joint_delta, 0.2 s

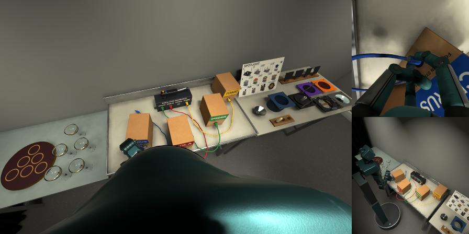R joints -37 -1 103 8 -109 43, 365 170 905, 49 -4 -87, 87 -7 49, 24, tips 0 29 106, 16 9 154, -11 6 152. Torso joints 830. Base. Camera 99 -14 1709, 50 -10 -86, -20 -98 0

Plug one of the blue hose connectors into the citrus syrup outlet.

R496497503502499503485t500500499i485491493m514492492
